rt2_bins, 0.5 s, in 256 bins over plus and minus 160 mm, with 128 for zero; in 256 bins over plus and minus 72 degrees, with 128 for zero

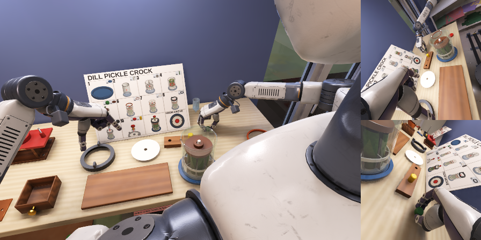R 580 -162 24, 0 0 -100, 45 89 0, 14, tips 15 32 124, 25 60 125, 7 61 125, -10 40 60, -21 39 55. L 488 264 217, 1 0 -100, -38 92 0, 71, tips 16 12 123, 15 -105 124, 6 -44 74, -10 -40 66, -21 -39 60. Base. Camera 2 203 621, 72 -29 -63, -39 -92 -2

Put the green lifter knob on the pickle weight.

0 97 153 203 128 128 128 254 128 128 128 128 128 128 128 128 128 127 129 126 128 130 125 128 128 128 128 128 128 66 128 128 128 128 128 128 128 128 128 128 128 128 128 128 128 128 128 128
